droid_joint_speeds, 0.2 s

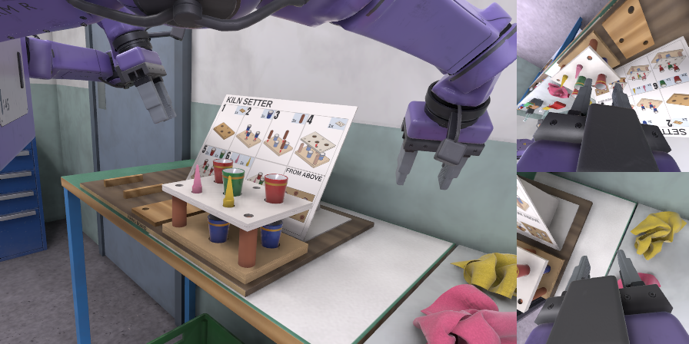R joints 106 43 64 59 -28 -69 -31, 696 -287 186, 34 45 -83, 80 -60 0, 52. L joints 85 40 113 138 39 120 25, 361 49 241, 36 -20 -91, 48 88 0, 40. Torso joints 747. Base. Camera 246 -637 307, 42 87 -25, 91 -42 6

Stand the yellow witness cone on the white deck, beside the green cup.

[0.01, 0.00, 0.00, 0.01, -0.01, 0.00, 0.01, 0.44, 0.00, 0.03, 0.01, 0.02, 0.02, 0.00, -0.01, 0.58, 0.000, 0.000, 0.000, 0.00]
